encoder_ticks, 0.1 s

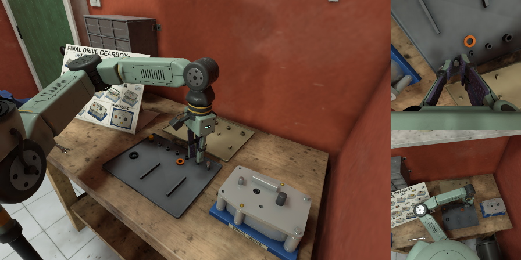R joints -65 98 78 118 77 97 123, 643 35 45, 0 -1 -100, -4 100 -1, 17. Torso joints 614. Base. Camera 410 -372 432, 40 74 -54, 89 -46 4
1311,3163,2933,3388,2923,3147,3449,17,614,0,0,2048

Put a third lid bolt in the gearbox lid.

1309,3163,2933,3388,2923,3147,3450,0,614,0,0,2048
